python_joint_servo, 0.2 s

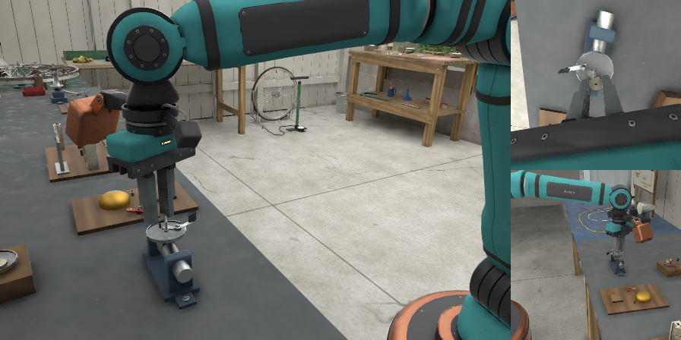R joints -47 16 82 0 82 51, 582 552 99, 0 0 -100, 7 100 0, 19. Camera 230 903 356, 46 -81 -37, -87 -50 2
arm.servo_j([-0.816, 0.277, 1.436, -0.003, 1.424, 0.891])
arm.gripper.move(0.019)

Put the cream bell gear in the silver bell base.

arm.servo_j([-0.815, 0.277, 1.443, -0.003, 1.416, 0.890])
arm.gripper.move(0.013)
